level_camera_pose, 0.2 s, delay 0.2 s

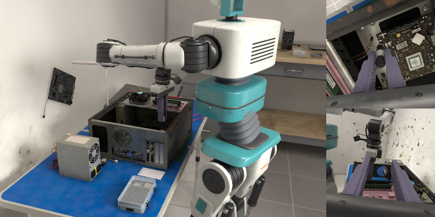R 122 386 1602, -49 -1 -87, -87 0 49, 42. L 4 585 1329, 0 100 -1, -54 0 -84, 17. Base. Camera 739, 0 38 93, 100 -1 0
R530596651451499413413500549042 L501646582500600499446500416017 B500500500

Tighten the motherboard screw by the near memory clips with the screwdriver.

L501646582500600500401500486000
